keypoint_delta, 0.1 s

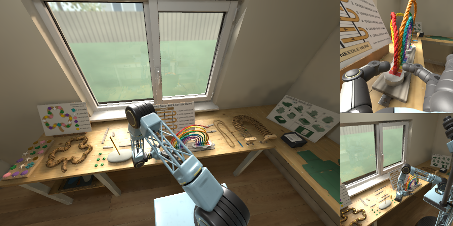R 5 837 550, 88 7 47, 47 0 -88, 28, tips 0 -27 157, 30 125 157, 0 24 160, -30 125 157. Base. Camera 905, 0 65 76, 100 0 0

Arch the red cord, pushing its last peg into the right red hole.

R490484490499501503503501494t500500501i500500500r500500500 B500500500
